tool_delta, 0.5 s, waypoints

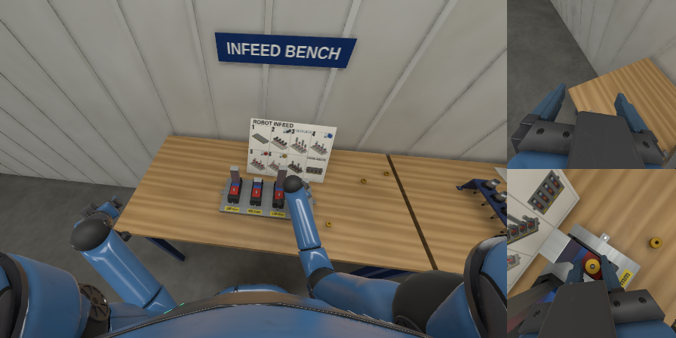R 232 766 429, 40 87 30, 61 0 -79, 35. L -517 586 274, -56 60 57, 68 -5 73, 94. Base. Camera 851, 0 80 61, 100 0 0

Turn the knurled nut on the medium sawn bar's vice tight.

R501501500556500404500 L500500499
